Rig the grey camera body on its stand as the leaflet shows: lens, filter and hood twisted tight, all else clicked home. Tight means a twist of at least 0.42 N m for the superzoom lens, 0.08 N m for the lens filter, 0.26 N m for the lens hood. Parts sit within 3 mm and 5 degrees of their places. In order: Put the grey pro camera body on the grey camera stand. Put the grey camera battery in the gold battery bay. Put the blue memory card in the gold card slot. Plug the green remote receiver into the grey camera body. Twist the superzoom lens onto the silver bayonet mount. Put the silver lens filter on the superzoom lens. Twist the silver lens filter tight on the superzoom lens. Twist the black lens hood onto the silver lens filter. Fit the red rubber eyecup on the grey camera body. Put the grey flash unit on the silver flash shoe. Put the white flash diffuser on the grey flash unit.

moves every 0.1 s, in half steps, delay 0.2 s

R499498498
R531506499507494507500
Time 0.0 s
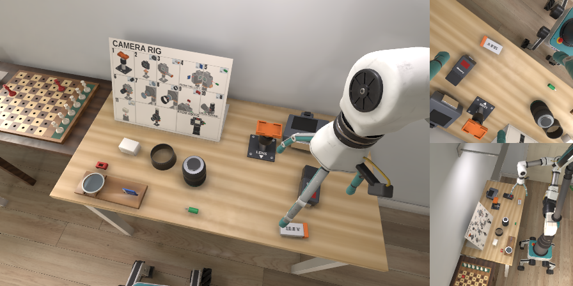C559 R550623294500600500401500511175t500404700i583548700m417548700e574545208

R580522502518484517500e542588441
R625542511531474525500e554626426
R646558525538466528500e550632438
R646566547540460524500
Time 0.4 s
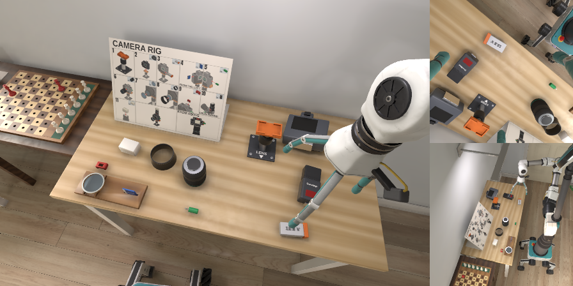C559 R564627296489599511401489500175t500404700i583548700m417548700e579556200

R639570564541458518500
R627570579541456511500
R616570591540456502500
R601570605534452494500
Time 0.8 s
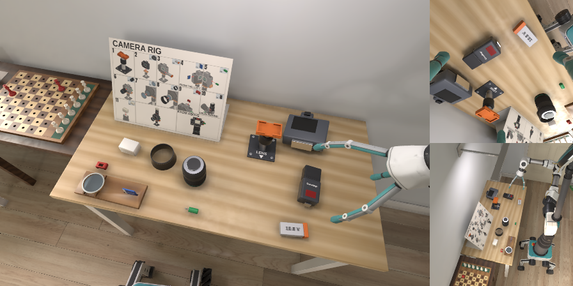C559 R585638306473592527405480475175t500404700i583548700m417548700e587576198

R584570619529450483500
R561568632520448472500
R539564642511448462500e509644676
R512556648499450455500e487628701
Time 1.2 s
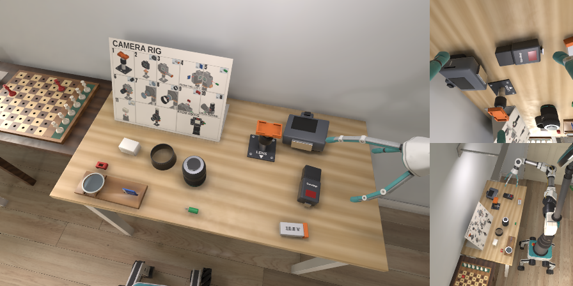C559 R602652329470589534419495441175t500404700i583548700m417548700e593595216

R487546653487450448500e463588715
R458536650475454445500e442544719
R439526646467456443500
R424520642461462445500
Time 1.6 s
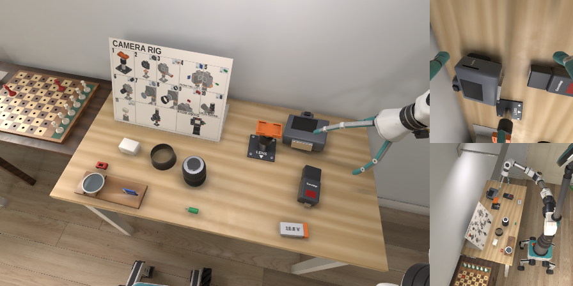C559 R601662354487597519441508420175t500404700i583548700m417548700e589613251

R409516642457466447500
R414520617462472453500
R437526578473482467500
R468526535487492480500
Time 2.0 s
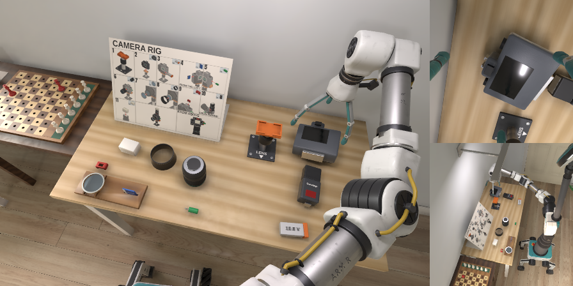C559 R590665374510599497459502409175t500404700i583548700m417548700e570608288

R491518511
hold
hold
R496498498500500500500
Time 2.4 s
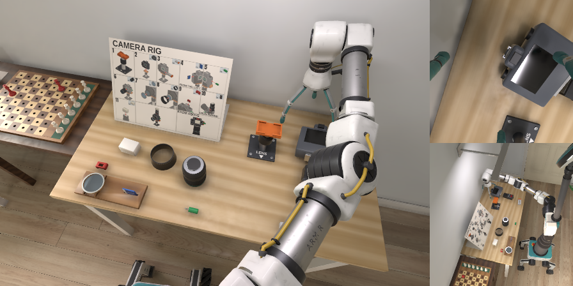C559 R587669379519598492463499407175t500404700i583548700m417548700e562607295

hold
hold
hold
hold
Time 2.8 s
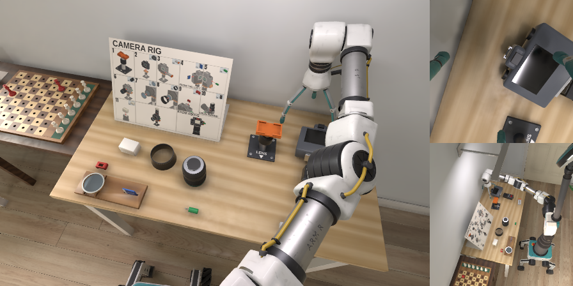C559 R587669379519598492463499407175t500404700i583548700m417548700e562607296

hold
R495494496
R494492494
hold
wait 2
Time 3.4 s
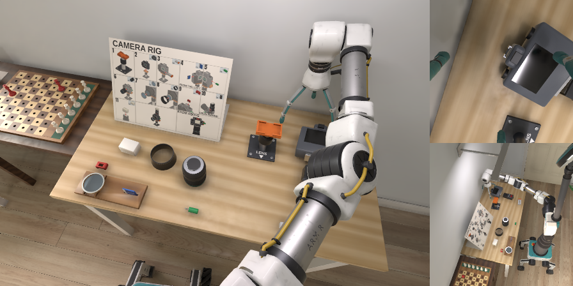C559 R587669379519598492463499407175t500404700i583548700m417548700e563607295

R502494489
R527484451502500499500
R552474412
R557486409
R540504437
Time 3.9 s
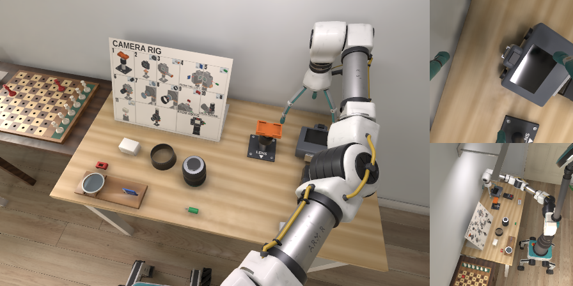C559 R589668375520598492463500407175t500404700i583548700m417548700e569608288

R516516473500500500500
R503510491
hold
hold
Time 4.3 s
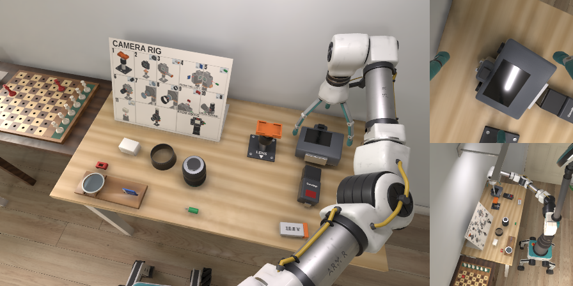C559 R596668365520598493463501407175t500404700i583548700m417548700e575610281

hold
hold
hold
R502520496
R507544496500502500500
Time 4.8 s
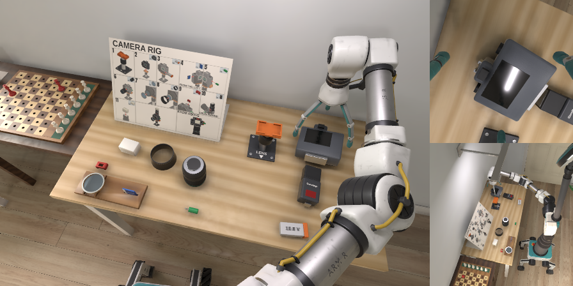C559 R596668365520598493463501407175t500404700i583548700m417548700e575610281

R512564492498502501500
R513566494
R508554494
R506538494
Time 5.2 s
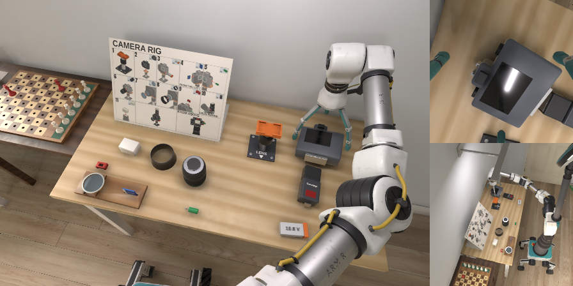C559 R598678364519598492462500408175t500404700i583548700m417548700e575614280

R502520496
hold
hold
hold
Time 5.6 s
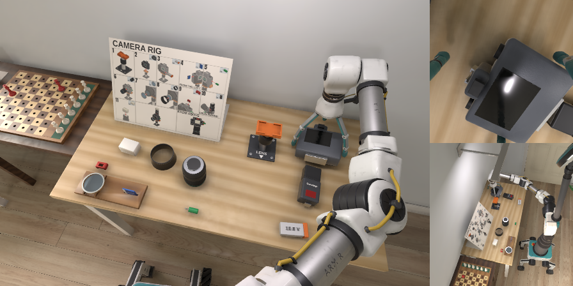C559 R599683364519598492462500408175t500404700i583548700m417548700e575616280

hold
Rt500505500i495497500m505497500
Rt500511500i490495500m510495500
Rt500512500i490494500m510494500
Rt500511500i501501500m509495500
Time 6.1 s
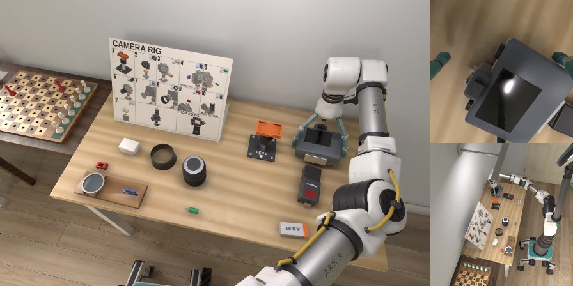C559 R599683364519598492462500408164t500413700i578545699m423544699e575616280

Rt500511500m499501501
Rt500511500m498502501
Rt500511500
Rt500511500
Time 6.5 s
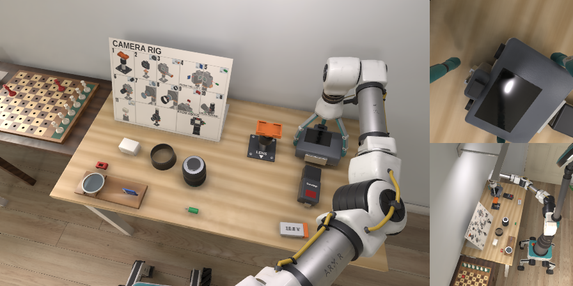C559 R599683364519598492462500408157t500427700i580546699m422545700e575616280

Rt500503500i493496502m507496502
Rt500515500i473484505m527485504
Rt500503500i501500500m499501500
Rt500513500i482490505m518491504
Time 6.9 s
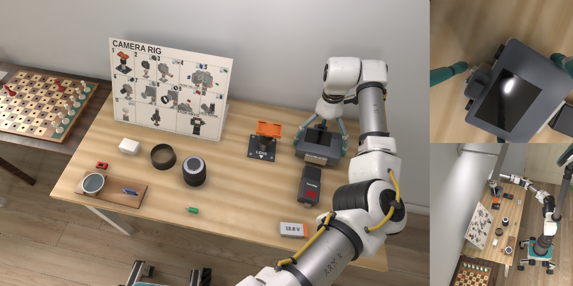C559 R599683363519598492462500408143t500440700i577543700m425541700e575616280

Rt500526497i458478505m541479504
Rt500541493i438465501m562466500
hold
Ri439467501m561469500
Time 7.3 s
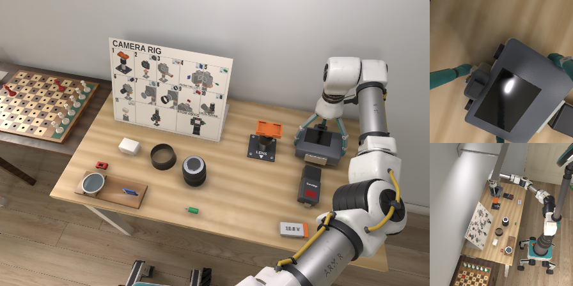C559 R599683364519598492462500408140t500443699i576542701m425540701e575616280

R496490498t500537495
R495476496
R495466496
R498462497
R498466497m562471500
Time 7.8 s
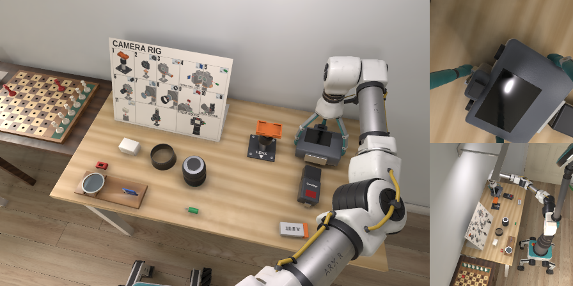C559 R599682364519598492462500408139t500444699i576542701m425540701e575615279

R496470498
R494478499497500499500
hold
hold
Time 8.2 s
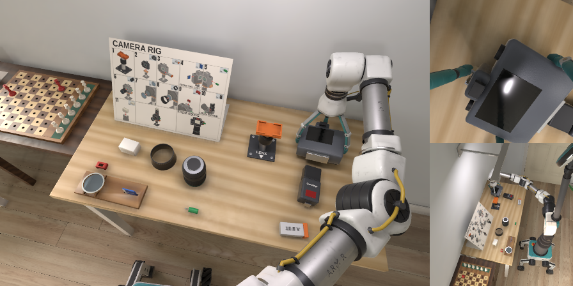C559 R600679364519598492462500408139t500444699i576542701m425540701e576614279

R495490496m563472500
R492468491498498501500
R486432483499492506500
R479396476502486511500
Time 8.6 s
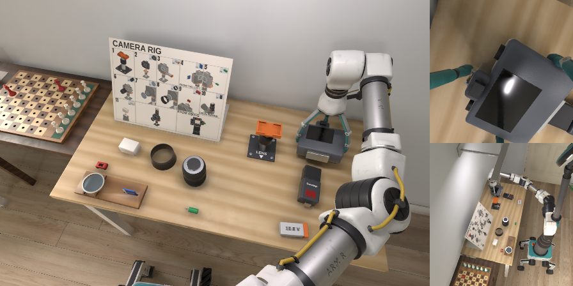C559 R599678364519598492462500407139t500444699i576542701m426541701e576614280

R473380467504482514500i439469501
R470378462506480516500
R467382457507478517500
R463384455508474519500
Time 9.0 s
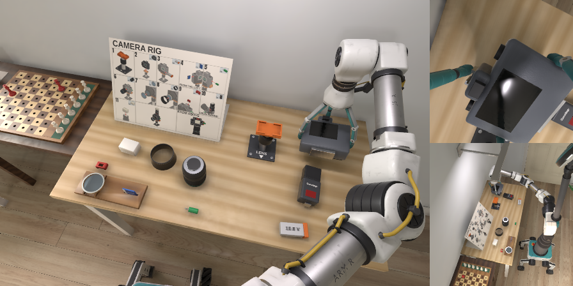C559 R596663360514599496470500405139t500444699i576542701m426541701e580609274

R461386449510472522500e525470455
R459392446512468526500m563473499e526472449
R457400442515468526500
R456412441518468527500
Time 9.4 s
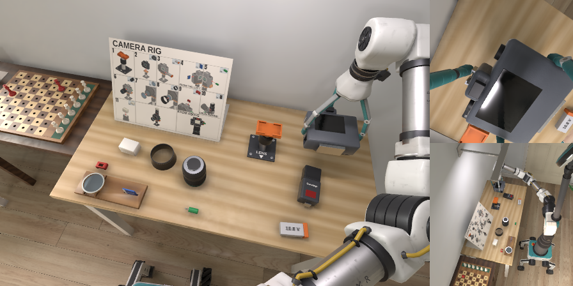C559 R589645354503600504485504401139t500444699i576542701m426541701e585604265

R455422439519468526500i437470501
R456434441522468526500
R457446440524468525500
R458458441527470526500i438471501m562471499
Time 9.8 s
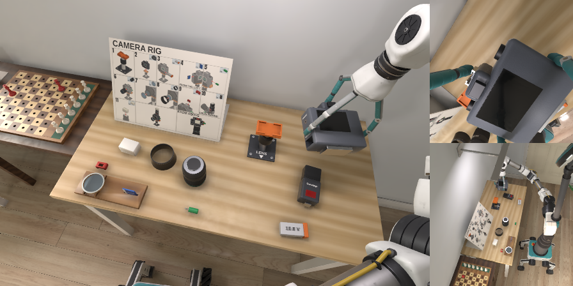C559 R580630343484597516505517402139t500445699i577542700m427542701e589603254

R458466441527472526500
R460474443528472524500
R460482443531474525500
R461492445533474524500t500534495i437471501
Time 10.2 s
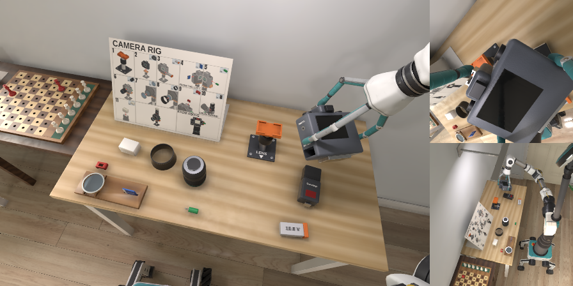C559 R573626336468591526517532407139t500446699i577543700m427543701e593603237

R461498445533476524500
R461506445534478523500
R462514446534480523500
R463522448537482523500
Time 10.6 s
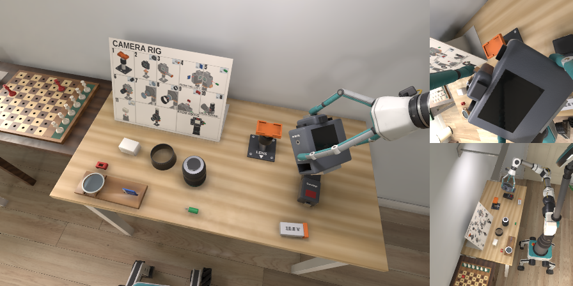C559 R564625326450578537526555420139t500447699i577545700m427543701e593595213

R466528448537482523500t500531496i437470502
R466536448539484522500
R466544448539486522500
R463550448540488521500
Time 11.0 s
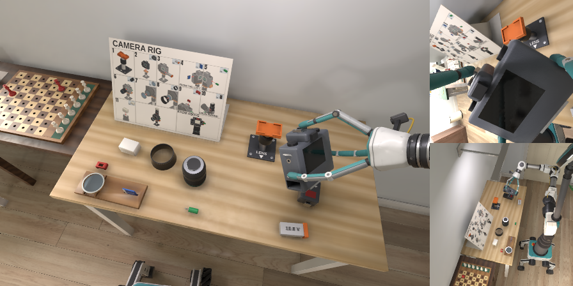C559 R557629319437563546526572436138t500448699i577546700m427544701e588588195

R461556449540488521500
R461564449540490521500
R461572452540490521500
R461580452542492520500i437469502m563470499
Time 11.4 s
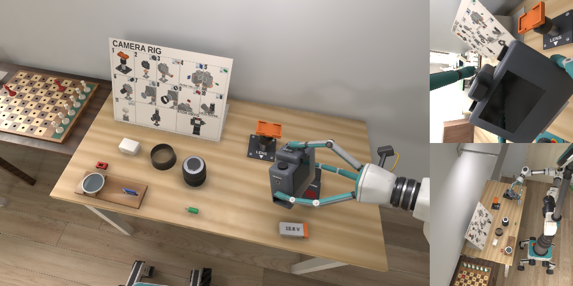C559 R549639310426539554518590460138t500449699i577547699m427544701e584592184

R461588452542494520500
R462598453542496520500
R465604458538496518500t500528496m562471499
R472596468530498513500e527526562
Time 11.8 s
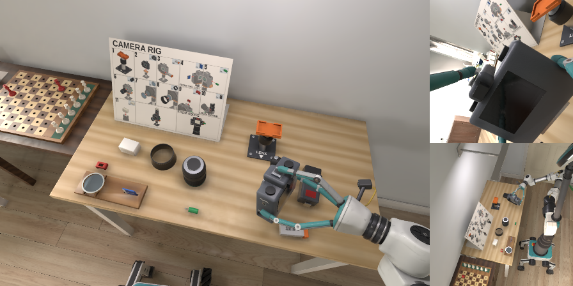C559 R543653303420515558507598484138t500450699i577548699m427545700e584600181

R481574479519498507500i436466502m563471500e529506572
R489546488e523494559
Re511498531
R495502496502500499500t500526497i437466502m564471500
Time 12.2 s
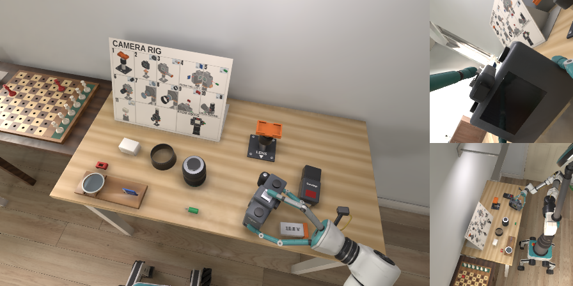C559 R540667299419502558501600498138t500451699i576549699m426546700e588603190

hold
hold
hold
R497504499501500502500
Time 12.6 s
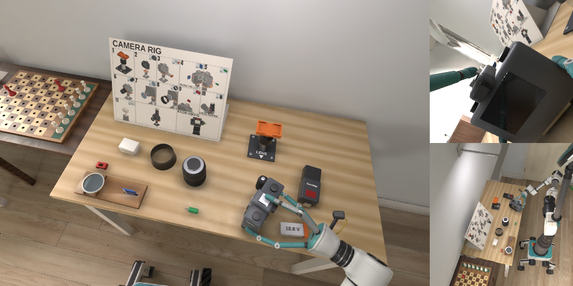C559 R539669299419502558501600498138t500452699i577549699m427547700e588602191

R497514499502500503500t500525496i436467502m563471500
R497514499
Ri433465501m566472499
Ri431465500m565474499
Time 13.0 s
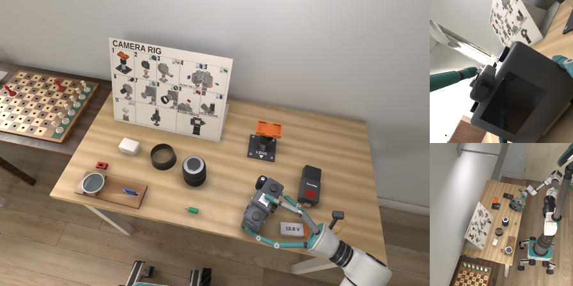C559 R539670299419500558500600499138t500450699i577548699m426545700e589603194

hold
R494502499i433468501
R494504499503500501500t500521498i449476505m548478503e506498520
R494502499t500507500i483492504m517494503e506498520
R494498499t500499500i501500500m500501500e506494520
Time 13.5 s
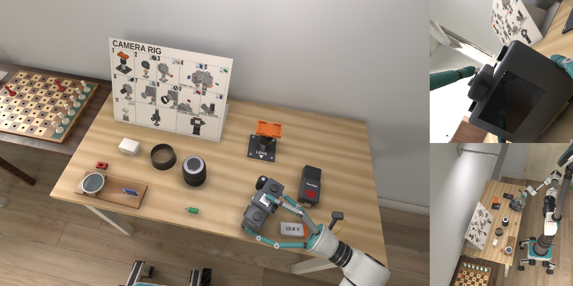C559 R539670299419500558499600499138t500449699i577546699m427544700e589603194

Ri501501500m499502500e503500512
Rt500499500i501501501m499502501
Rt500498500i501501501m499501501
R499498496t500493500i503502501m496502501
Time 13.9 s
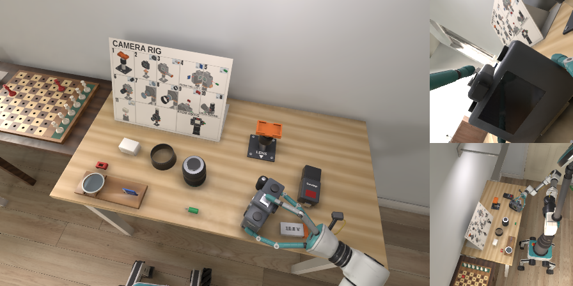C559 R539670299419499558499600500144t500447699i580548699m424545700e590602196

R518498483t500483500i503501500m495502499
R534498472t500474500i502500500m495502499e500490500
R531498475t500471500m497501499
R516498484t500476500i500499500
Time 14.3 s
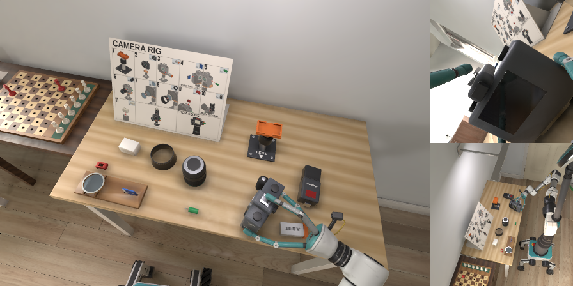C559 R542670297419499558499600500163t500428699i583549700m419548700e589602195

Rt500486500
hold
hold
hold
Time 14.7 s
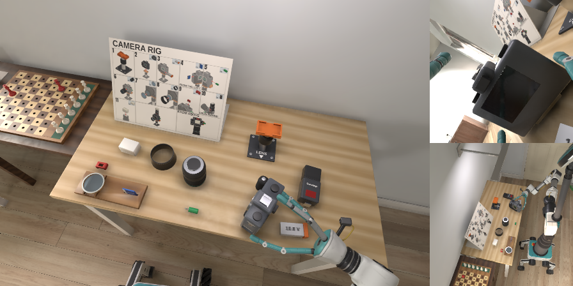C559 R544670295419499558499600500175t500403699i583548700m417548700e589601195

hold
R500498500
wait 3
R497486499485492481500
R497476502470484462500
